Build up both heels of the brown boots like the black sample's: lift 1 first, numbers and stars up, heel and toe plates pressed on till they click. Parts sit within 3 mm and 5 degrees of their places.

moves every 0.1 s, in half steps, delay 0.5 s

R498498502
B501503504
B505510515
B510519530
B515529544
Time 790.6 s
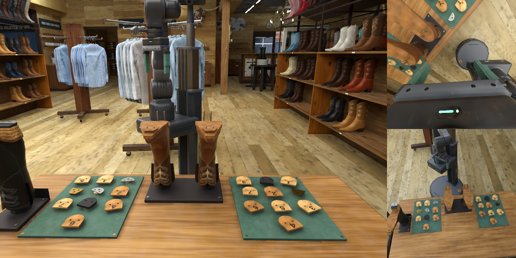C516 R465518512500600500427500569110e459441603

B518537555
R502502498 B520544564
B522548571
B523550574
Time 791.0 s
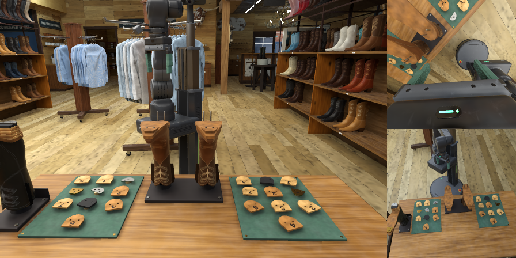C516 R469518510500600500425500567110e460441601

B523549574
B521546570
B519542563
B517536553
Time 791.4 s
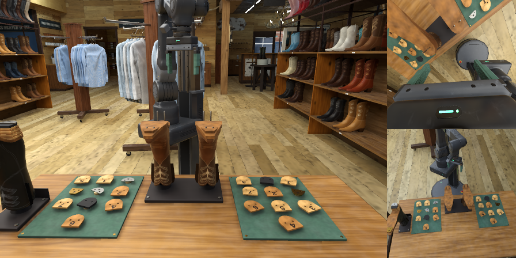C516 R496518495500600500415500553110e470441585

B513527541
B509517527
B504508512
hold
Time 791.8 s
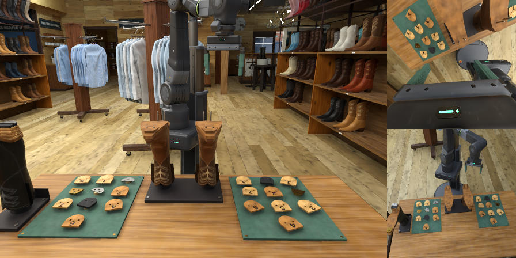C516 R532518483500600500406500534110e488441565

hold
hold
hold
hold
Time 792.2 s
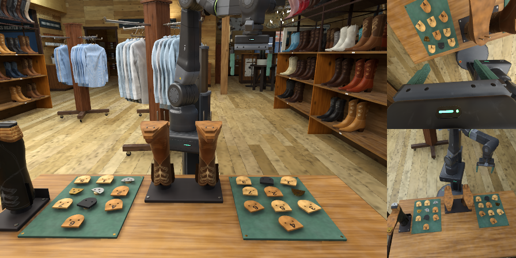C516 R551518480500600500403500523110e500441556

hold
E499500
E483501
E455502
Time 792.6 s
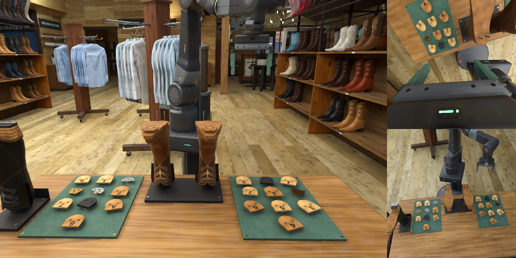C516 R551518480500600500403500523110e501441556

E422503
E399504
E396505
E415504
hold
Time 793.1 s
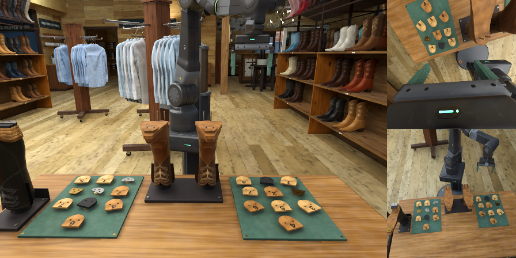C516 R551518480500600500403500523110e501441556

hold
hold
hold
hold
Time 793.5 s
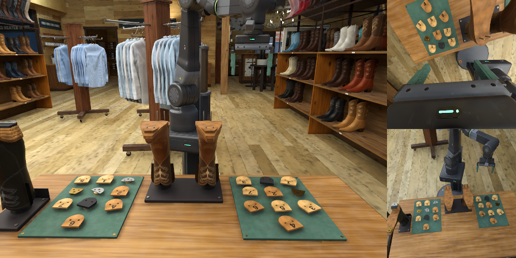C516 R551518480500600500403500523110e501441556

hold
hold
R508524501500500500461
R522552500
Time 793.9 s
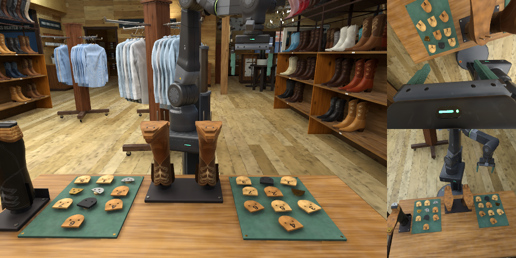C516 R551518480500600500403500523110e501441556

R534580500500502500500
R540594499
R542602501500504498500
R542602501498506496500
R542602501498508496500
R544602501498510496500
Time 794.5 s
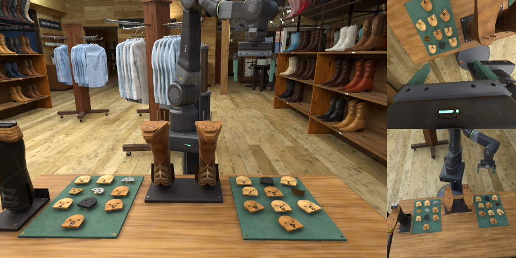C516 R555526480500600500403500523110e503442554

R544602499500510496500
R542602501500510496500
R544602501498510496500
R544602501498510496500
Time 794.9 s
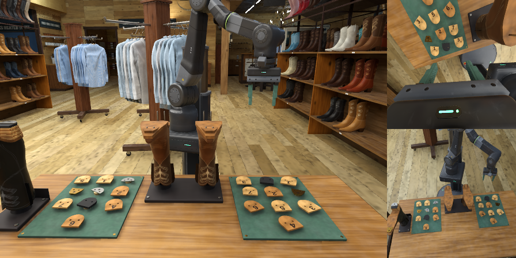C516 R564548480500600500404501527071e513445547

R544602499500508496500
R542602499500506496500
R544602501498506496500
R544600501
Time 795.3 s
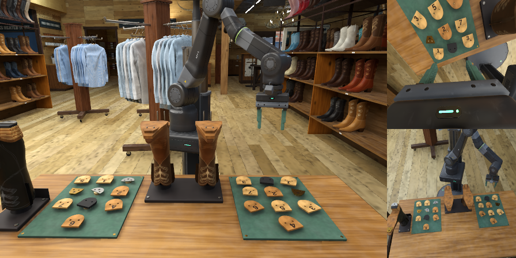C516 R574570480502600499406502534071e526452538

R540594499500502498500
R536584499
R528566500
R520546501
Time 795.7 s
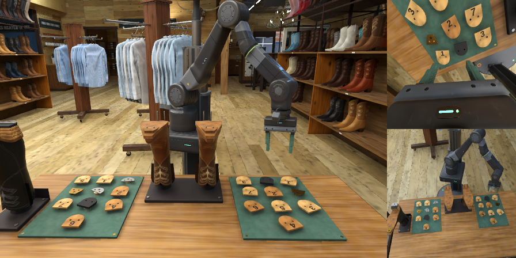C516 R584592480504600499408504540071e541463530

R508522501
hold
hold
hold
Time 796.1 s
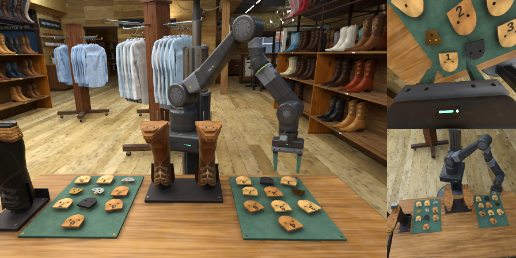C516 R592612479505600499409505541071e555477523

R500500500
R500506500500500504500
R500520500503500508500
R502526500503500508500
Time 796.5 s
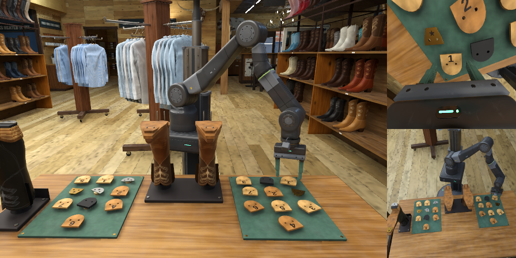C516 R594617479505600498409505541071e559481522

R500524500
R498514502500500502500
hold
hold
R500498500500500500476
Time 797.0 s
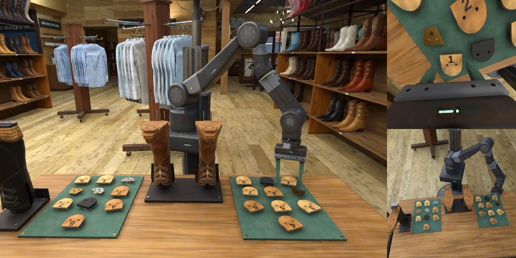C516 R594619479502600499409503541071e560484521

hold
hold
hold
hold
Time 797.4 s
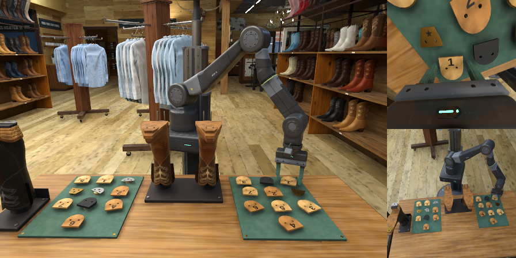C516 R595622479500600500409500541071e562487520

hold
R498496500
R496476500
R492450501
R478422502
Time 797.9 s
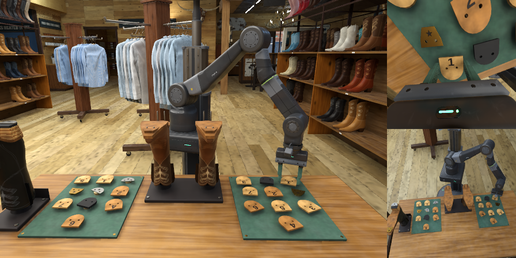C516 R595622479500600500409500541058e562487520

R460408501500496500500
R444404498500492500500
R436408497500488500500
R432410499500484500500
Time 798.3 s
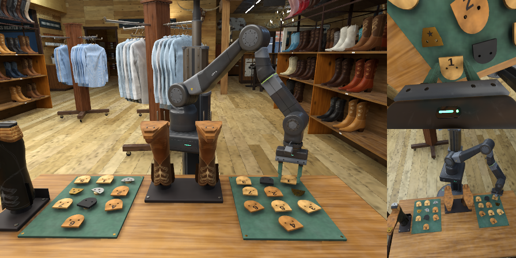C516 R594619479500600500409500541057e561485521

R430412499500482502500
R428414497500480502500
R426414497502478502500
R424414499502478500500
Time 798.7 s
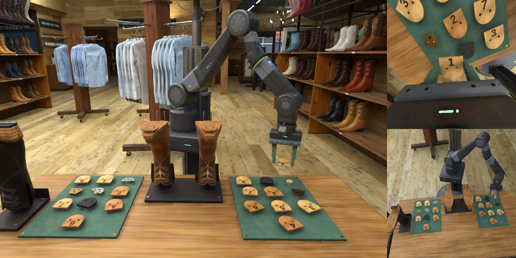C516 R585600479500600500407501537057e550472525

R424416499500478500500
R422418498500480502500
R422418498500482502500
R420422498500486502500
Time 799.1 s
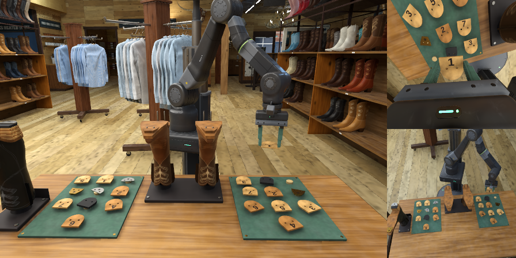C516 R570581478500600500403500524057e534458531

R418426498500490500500
R420438498
R424450498500498502500
R438468498
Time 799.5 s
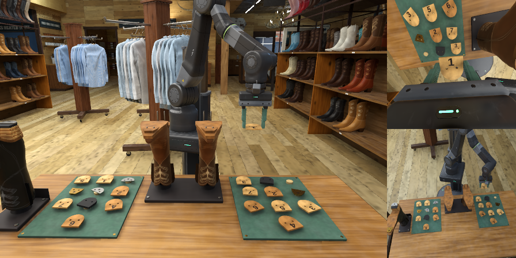C516 R554563478500600500400500509057e518448539

R456482499
R476492500
hold
hold
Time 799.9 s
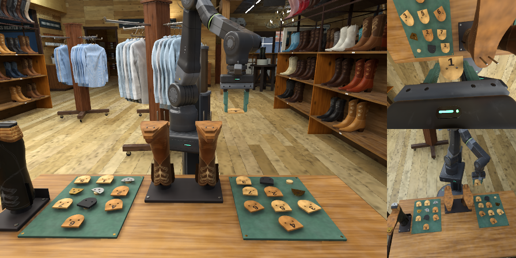C516 R537549478501600500400501502057e504443549

hold
R480494501
R458490501
R438490502
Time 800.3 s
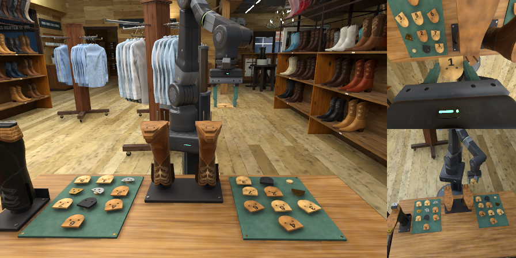C516 R529545477500600500400500502057e499442552

R430496503
R446514502
R468532500
R488534501
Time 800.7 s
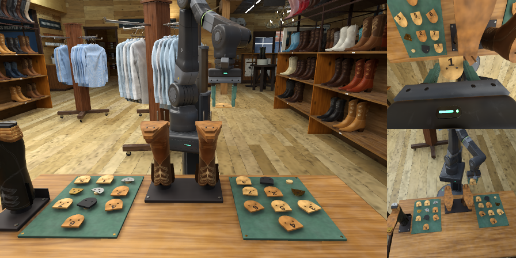C516 R527545477500600500400500502057e499442553

R496528502
hold
R498504500
hold
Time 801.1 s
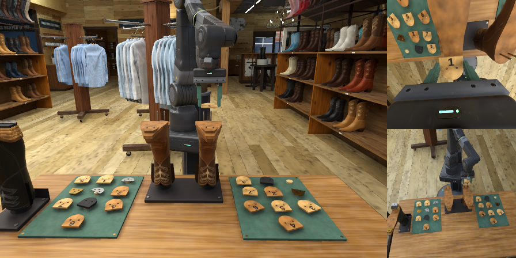C516 R515546478500600500400500502057e495441555

hold
R500514502
R500528502
R500536500
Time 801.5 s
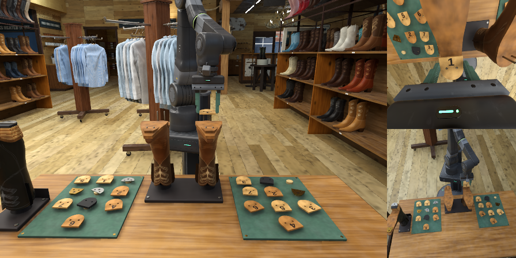C516 R514551477500600500400500502057e496441553

R498536500
R498530502
R498520502500500500510
R500508500
hold
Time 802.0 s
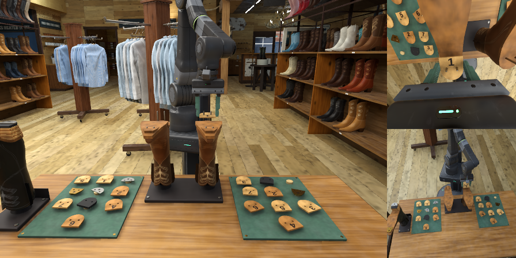C516 R514555477500600500400500502057e497442551

hold
R498496502
R498476502
R500450502
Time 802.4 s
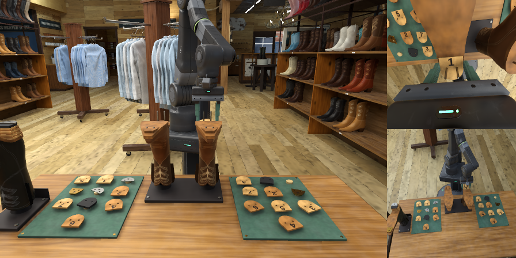C516 R514561477500600500400500502057e499443547

R504428500
R514422499500500500503
R541442491
R573470485500498500500
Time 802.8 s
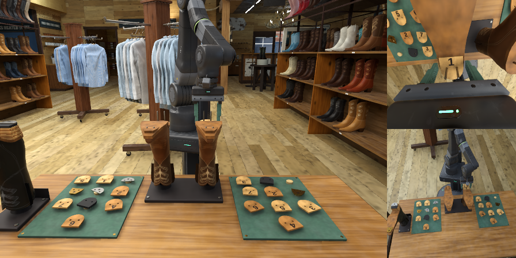C516 R514560477500600500400500502067e499443547

R591502481
R595526479
R585550478500498498500
R573568479
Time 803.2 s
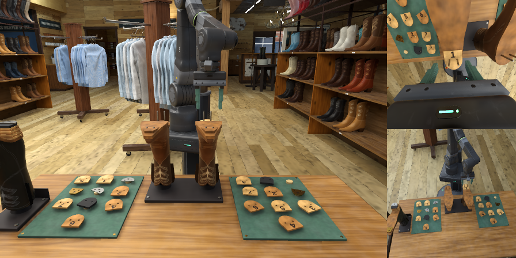C516 R516546477500600500400500502067e496441554

R561582482500498496500
R553590482500498496500
R547592483500498496500
R545592483
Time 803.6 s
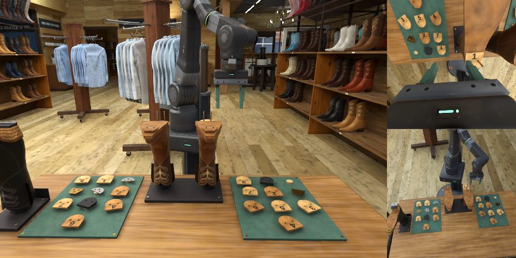C516 R535547473499600500400499501070e502443548

R545592483498498498500
R545592483498498498500
R545594483500498498500
R543594483
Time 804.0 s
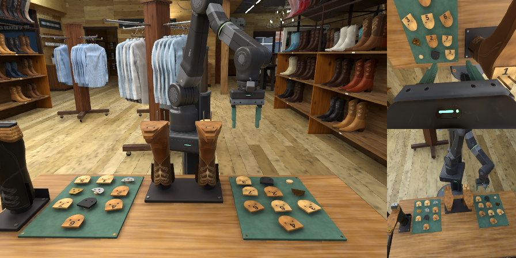C516 R548565469501600500400501500070e514449536

R541592483
R541590485
R539584485
R535574487
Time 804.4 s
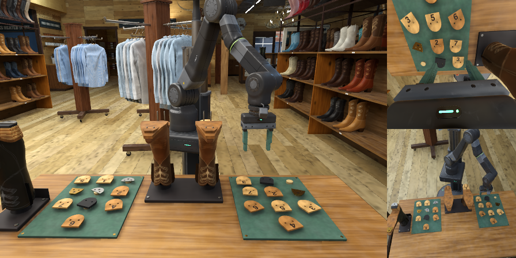C516 R558585465502600500400502498070e527458524

R527556490
R520540493
R508520497
hold
